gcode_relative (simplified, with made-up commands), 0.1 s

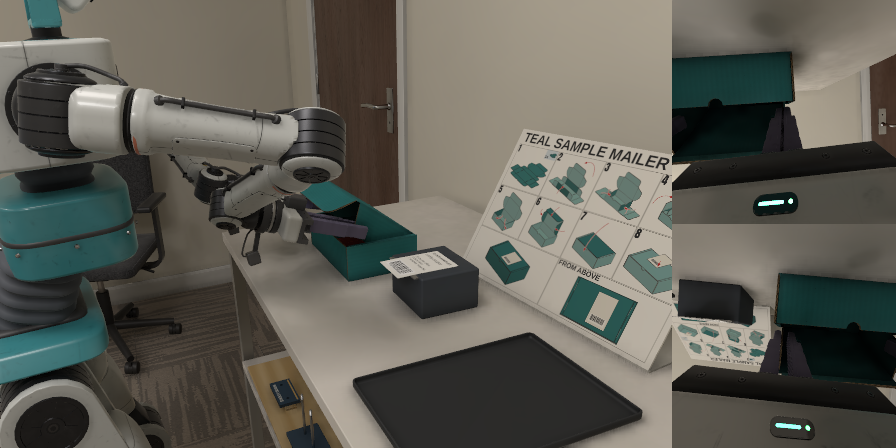R 532 -137 99, 93 -19 -32, 22 97 6, 12. L 565 60 96, 94 -13 -31, 12 99 -7, 2. Base. Camera -4 -996 462, 47 82 -33, 86 -51 -5

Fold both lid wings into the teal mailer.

T1 G91 G1 X-2.4 Y-0.5 Z0.6 A0.0 B0.0 C0.0 S17.8
T2 G91 G1 X0.0 Y0.0 Z0.0 A0.0 B0.0 C0.0 S0.5
